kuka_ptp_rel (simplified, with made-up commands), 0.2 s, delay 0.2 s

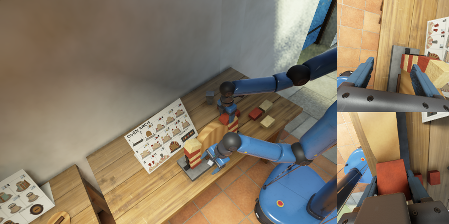R joints -45 55 37 -1 -95 -33, 529 228 258, -1 -4 -100, 98 -20 0, 59. L joints 40 6 113 0 -94 -142, 438 516 242, 33 27 -91, 93 -25 26, 78. Torso joints 815. Base. Camera 144 890 1194, 54 -39 -74, -72 -68 -16

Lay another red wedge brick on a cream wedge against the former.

R: PTP_REL {A1 -0.06, A2 -0.11, A3 0.27, A4 -0.03, A5 -0.15, A6 0.06}
R: GRIP(78.2)
L: PTP_REL {A1 0.10, A2 -0.04, A3 0.08, A4 0.07, A5 -0.02, A6 -0.07}
